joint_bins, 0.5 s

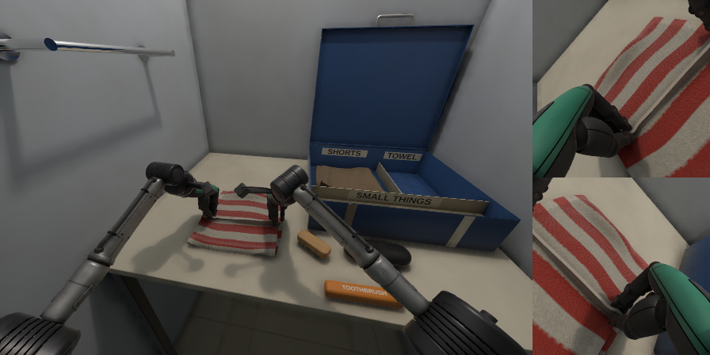R joints 67 10 -45 80 20 -81 36, 668 -22 33, 1 1 -100, 100 10 1, 0, tips 15 33 125, 21 49 125, 7 47 125, -12 46 121, -27 88 110. L joints 62 21 -25 75 38 -76 -6, 697 174 30, 0 0 -100, -91 41 0, 0, tips 17 -38 125, 21 -49 125, 3 -48 125, -12 -47 122, -28 -49 109. Torso joints 144. Base. Head 0 15. Camera 213 0 444, 86 0 -50, 0 -100 0

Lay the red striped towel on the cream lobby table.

128 129 129 126 129 130 126 0 128 128 128 128 128 128 128 128 128 128 128 128 128 128 128 130 126 127 124 127 130 128 0 128 128 128 128 128 128 128 128 128 128 128 128 128 128 128 128 128 128 128 128 128
